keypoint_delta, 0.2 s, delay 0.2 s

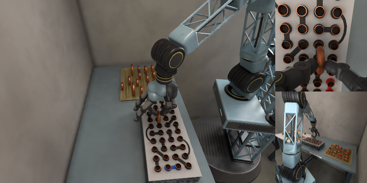R 68 535 466, -6 100 0, -100 -6 -5, 9, tips 0 -18 175, 30 97 176, 0 15 178, -30 97 176. Base. Camera 694, -3 66 75, 100 5 0

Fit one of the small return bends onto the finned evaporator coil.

R502509500491500499509501500t500525488i500497501m500463479r500497501 B500500500
